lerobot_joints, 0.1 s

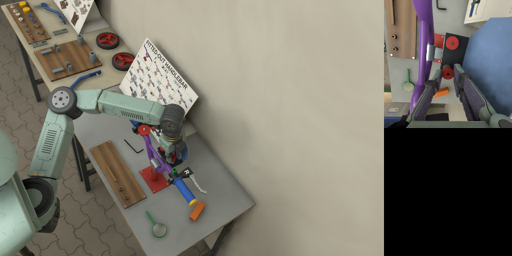R joints -55 114 78 101 69 92 -150, 722 -3 179, 11 0 -99, 98 18 11, 25. Torso joints 599. Base. Camera 256 -554 1263, 44 45 -78, 82 -56 14
{"j1.pos": -55.3, "j2.pos": 113.7, "j3.pos": 78.0, "j4.pos": 101.3, "j5.pos": 69.3, "j6.pos": 92.1, "j7.pos": -149.7, "grip.pos": 21, "t1.pos": 599.0, "forward.pos": 0.0, "left.pos": 0.0, "turn_left.pos": 0.0}

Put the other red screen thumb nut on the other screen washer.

{"j1.pos": -55.3, "j2.pos": 113.4, "j3.pos": 78.4, "j4.pos": 101.6, "j5.pos": 69.6, "j6.pos": 91.7, "j7.pos": -149.8, "grip.pos": 0, "t1.pos": 599.1, "forward.pos": 0.0, "left.pos": 0.0, "turn_left.pos": 0.0}
